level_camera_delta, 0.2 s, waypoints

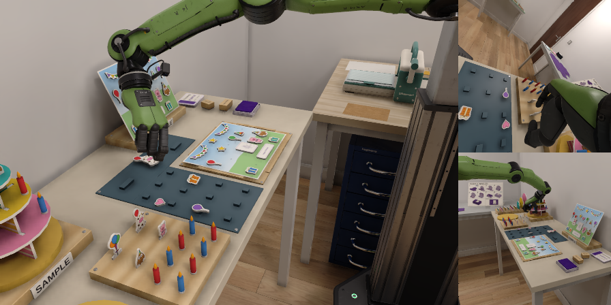R -162 403 666, -14 98 -15, 54 -5 -84, 18, tips 17 24 106, 17 70 108, 6 43 74, -10 40 66. Base. Camera 522, 0 51 86, 100 1 0

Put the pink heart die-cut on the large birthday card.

R500520500500500500501t500500499i500500501m500500498r500500499 B500500500
